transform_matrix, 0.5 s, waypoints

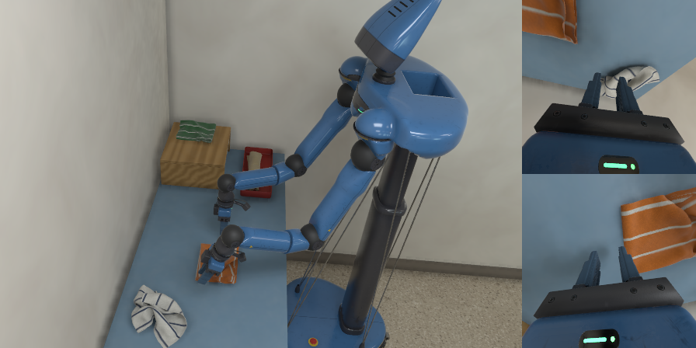R 549 71 896, 0 13 -99, 0 99 13, 36. L 596 401 975, 42 0 -91, -8 100 -3, 30. Base. Camera 471 1508 2245, -3 -81 -59, -100 -3 9
right matrix: -1.000 0.001 0.001 0.549 0.001 0.992 0.126 0.071 -0.001 0.126 -0.992 0.896; gripper: 0.036
left matrix: -0.903 -0.079 0.421 0.596 -0.086 0.996 0.004 0.401 -0.420 -0.033 -0.907 0.975; gripper: 0.030
base: 0.000 0.000 0.000

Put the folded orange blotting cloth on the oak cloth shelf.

right matrix: -1.000 0.000 -0.001 0.558 0.000 0.993 0.122 0.114 0.001 0.122 -0.993 0.879
left matrix: -0.903 -0.079 0.421 0.596 -0.086 0.996 0.003 0.401 -0.420 -0.033 -0.907 0.975
